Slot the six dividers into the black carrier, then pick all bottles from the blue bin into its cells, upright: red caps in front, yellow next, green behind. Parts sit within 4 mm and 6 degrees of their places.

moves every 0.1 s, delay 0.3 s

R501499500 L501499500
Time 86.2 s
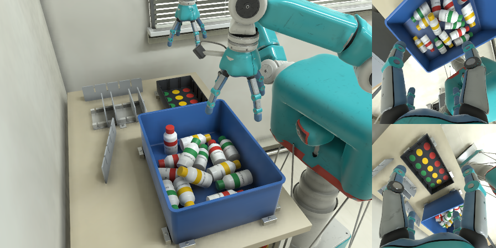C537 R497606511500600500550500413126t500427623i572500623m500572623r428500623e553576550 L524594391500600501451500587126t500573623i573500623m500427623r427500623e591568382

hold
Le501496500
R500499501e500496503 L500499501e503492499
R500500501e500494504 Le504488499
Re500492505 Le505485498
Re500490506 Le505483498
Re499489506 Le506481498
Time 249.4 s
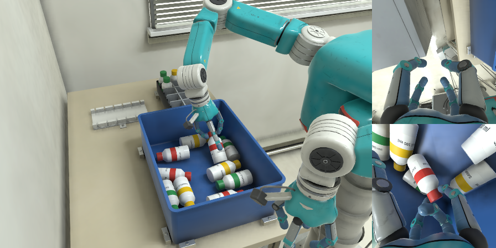C537 R516654438528596502479505598071t500398603i520500627m500483579r482500626e521577501 L547625328501600500428501570043t500528623i528500623m500472623r472500623e611558299

R504489492500495508500
R504490493499498508500
R504491496498501508500
R503491498498503507500
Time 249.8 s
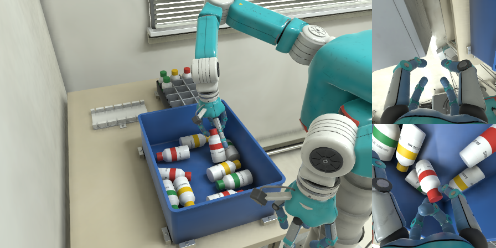C537 R517650435514599503471502596071t500398603i520500627m500483579r482500626e522573501 L547625328501600500428501570043t500528623i528500623m500472623r472500623e611558299

R502492499499503506500
R501495500499501504500
hold
hold
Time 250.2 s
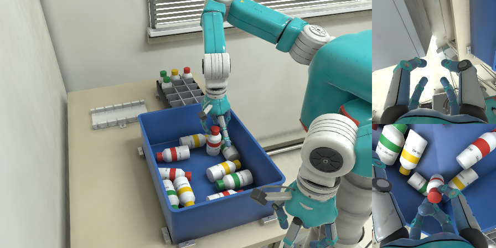C537 R518647433503600500473501596071t500398603i520500627m500483579r482500626e523571501 L547625328501600500428501570043t500528623i528500623m500472623r472500623e611558299

hold
R501495500
R501491500
R501482501
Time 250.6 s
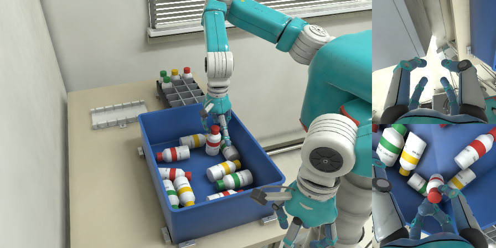C537 R518646433501600500473501596071t500398603i520500627m500483579r482500626e523571502 L547625328501600500428501570043t500528623i528500623m500472623r472500623e611558299

R501474501501501501500
R501463500501503501500e507485503
R501456502500504500500e510483505
R499452507500506500500
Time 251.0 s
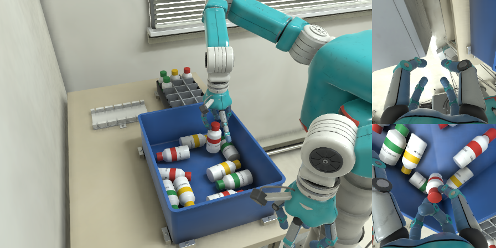C537 R518641433501600500473500596071t500398603i520500627m500483579r482500626e524570503 L547625328501600500428501570043t500528623i528500623m500472623r472500623e611558299

R498453515500508500500
R496460526500510500500
R494470536500511500500
R491481547500512500500
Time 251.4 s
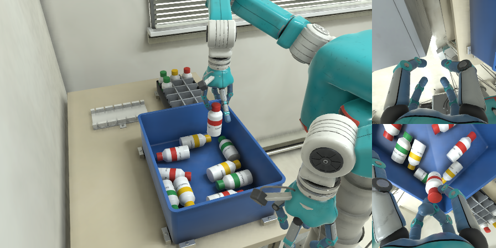C537 R517623435500600500481500598071t500398603i520500627m500483579r482500626e528563505 L547625328501600500428501570043t500528623i528500623m500472623r472500623e611558299

R490489555500512500500
R490496558501511500500
R489499559501511500500
R489500560500511500500
